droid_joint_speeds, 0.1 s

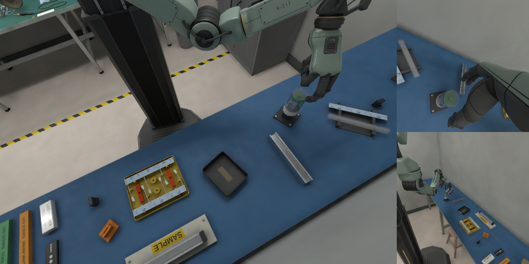R joints -69 47 70 -29 -112 65, 390 592 214, -18 -4 -98, 97 -17 -17, 99, tips 19 -3 149, 31 115 150, 8 115 150, -14 49 79. Torso joints 677. Camera 736 188 689, -48 2 -88, 22 97 -9

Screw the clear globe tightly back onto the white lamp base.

[-0.01, -0.05, 0.11, 0.00, 0.00, -0.11, 0.14, 0.000, 0.000, 0.000, 0.000, 0.000, 0.000, 0.000, 0.000, 0.000, 0.000, 0.000, 0.000, 0.000]
